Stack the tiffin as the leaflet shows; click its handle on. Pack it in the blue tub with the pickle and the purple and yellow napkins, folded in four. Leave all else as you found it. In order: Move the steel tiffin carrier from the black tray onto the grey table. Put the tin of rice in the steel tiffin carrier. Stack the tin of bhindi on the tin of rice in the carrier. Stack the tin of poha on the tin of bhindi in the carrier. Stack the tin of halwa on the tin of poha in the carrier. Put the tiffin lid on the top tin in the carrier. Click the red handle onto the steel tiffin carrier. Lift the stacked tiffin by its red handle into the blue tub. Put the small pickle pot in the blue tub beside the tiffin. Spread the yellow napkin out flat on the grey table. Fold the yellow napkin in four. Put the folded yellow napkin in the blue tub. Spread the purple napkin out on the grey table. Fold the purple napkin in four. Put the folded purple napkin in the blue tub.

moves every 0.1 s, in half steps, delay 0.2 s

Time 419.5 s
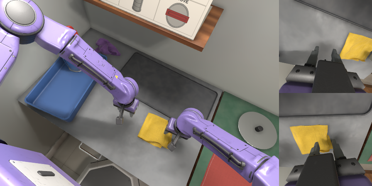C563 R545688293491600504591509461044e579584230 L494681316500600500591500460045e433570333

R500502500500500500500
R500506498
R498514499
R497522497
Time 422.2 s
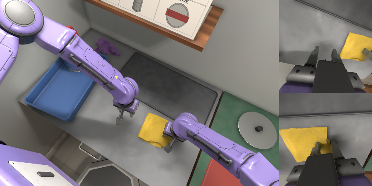C563 R544699292493600503591508460039e576589234 L494680316500600500591500459045e433570333

R487504505
R487502505500500502493
R487504505500500502500
R489502505500500502493
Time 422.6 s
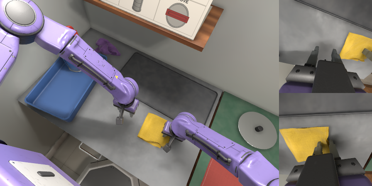C563 R543699292493600503591508460026e576589234 L494681316500600500591500459045e433570333

R491504504
R493504504500500500495
R495504503
R494504501500500500497
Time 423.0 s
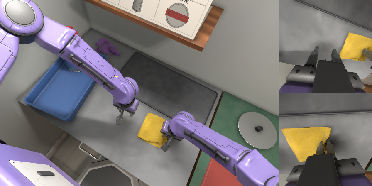C563 R541699293492600503591509461013e575589235 L494681316500600500591500460045e433570333

hold
R496504501
R496504501
R496506501
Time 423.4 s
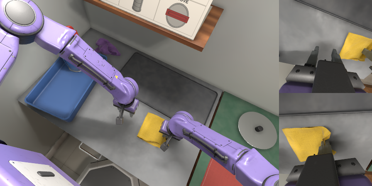C563 R540699294492600504591509461003e575589236 L494681316500600500591500460045e433570333

R496504501
R496504501
hold
hold
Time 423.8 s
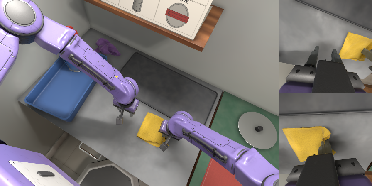C563 R540699294492600504591509461003e575589236 L494681316500600500591500460045e433570333

hold
R497494503
R493488504
R487476507
R483468508
